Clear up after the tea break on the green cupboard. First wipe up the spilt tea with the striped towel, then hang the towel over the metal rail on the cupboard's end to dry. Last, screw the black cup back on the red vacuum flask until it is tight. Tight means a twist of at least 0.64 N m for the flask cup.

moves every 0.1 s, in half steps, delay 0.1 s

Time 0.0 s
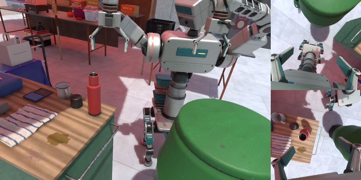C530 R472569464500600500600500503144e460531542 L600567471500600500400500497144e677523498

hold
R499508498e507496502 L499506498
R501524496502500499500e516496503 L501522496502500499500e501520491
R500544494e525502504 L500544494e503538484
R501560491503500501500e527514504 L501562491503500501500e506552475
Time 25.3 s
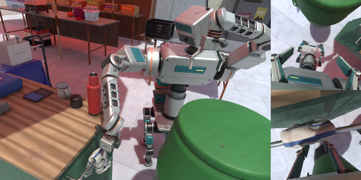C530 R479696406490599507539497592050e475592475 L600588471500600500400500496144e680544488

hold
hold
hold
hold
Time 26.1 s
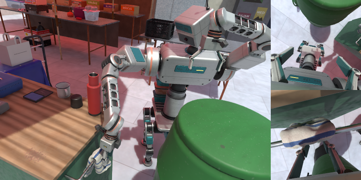C530 R479696406490599507539497592050e475592475 L600588471500600500400500496144e680544488

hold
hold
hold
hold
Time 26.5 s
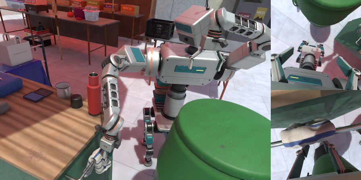C530 R479696406490599507539497592050e475592475 L600588471500600500400500496144e680544488

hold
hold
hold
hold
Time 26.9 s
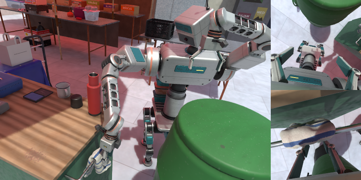C530 R479696406490599507539497592050e475592475 L600588471500600500400500496144e680544488

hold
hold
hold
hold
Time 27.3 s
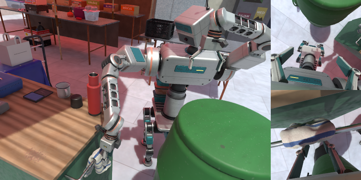C530 R479696406490599507539497592050e475592475 L600588471500600500400500496144e680544488

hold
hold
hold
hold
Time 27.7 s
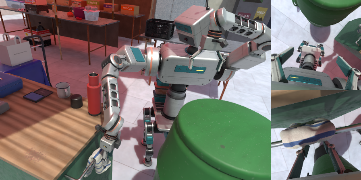C530 R479696406490599507539497592050e475592475 L600588471500600500400500496144e680544488

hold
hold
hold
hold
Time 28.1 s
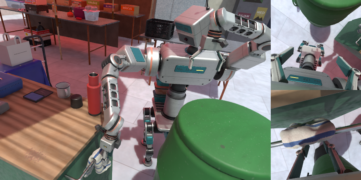C530 R479696406490599507539497592050e475592475 L600588471500600500400500496144e680544488

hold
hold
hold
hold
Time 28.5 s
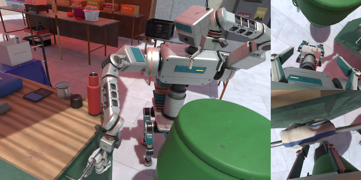C530 R479696406490599507539497592050e475592475 L600588471500600500400500496144e680544488

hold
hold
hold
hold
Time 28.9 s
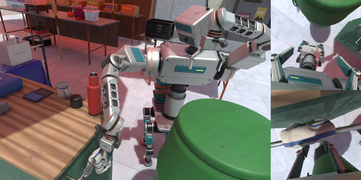C530 R479696406490599507539497592050e475592475 L600588471500600500400500496144e680544488

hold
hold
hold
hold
